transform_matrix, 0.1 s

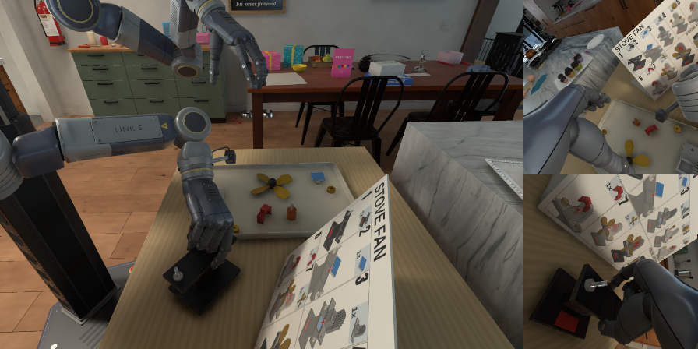R 552 1 95, -13 -45 -88, 96 -28 0, 28, tips 10 18 124, 18 77 126, 6 45 63, -10 43 56, -22 42 50. L 479 256 343, 6 -9 -99, -99 13 -8, 96, tips 15 12 123, 21 -106 124, 4 -106 125, -13 -107 122, -28 -104 102. Base. Camera 801 -249 497, -37 74 -56, 90 45 -1
right matrix: 0.248 0.960 -0.130 0.552 0.848 -0.279 -0.450 0.001 -0.468 0.001 -0.884 0.095; gripper: 0.028; thumb: 0.010 0.018 0.124; index: 0.018 0.077 0.126; middle: 0.006 0.045 0.063; ring: -0.010 0.043 0.056; little: -0.022 0.042 0.050
left matrix: -0.140 -0.988 0.064 0.479 -0.987 0.134 -0.091 0.256 0.081 -0.076 -0.994 0.343; gripper: 0.096; thumb: 0.015 0.012 0.123; index: 0.021 -0.106 0.124; middle: 0.004 -0.106 0.125; ring: -0.013 -0.107 0.122; little: -0.028 -0.104 0.102
base: 0.000 0.000 0.000

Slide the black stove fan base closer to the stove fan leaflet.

right matrix: 0.247 0.961 -0.127 0.551 0.848 -0.278 -0.451 0.001 -0.468 0.004 -0.884 0.091; gripper: 0.014; thumb: 0.017 0.059 0.109; index: 0.020 0.034 0.109; ring: -0.010 0.044 0.055
left matrix: -0.140 -0.988 0.066 0.479 -0.987 0.134 -0.090 0.256 0.080 -0.078 -0.994 0.343
